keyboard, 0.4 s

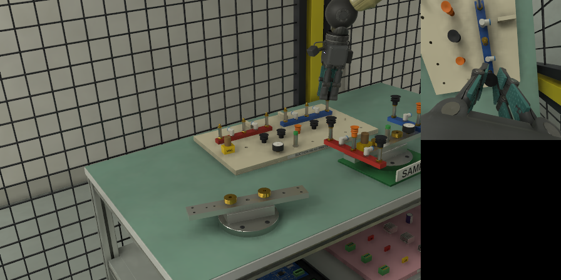R 315 486 1383, -13 99 0, -1 0 100, 20. Base. Camera 570, -3 41 91, 100 7 0

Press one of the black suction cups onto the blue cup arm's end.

> r2 z12
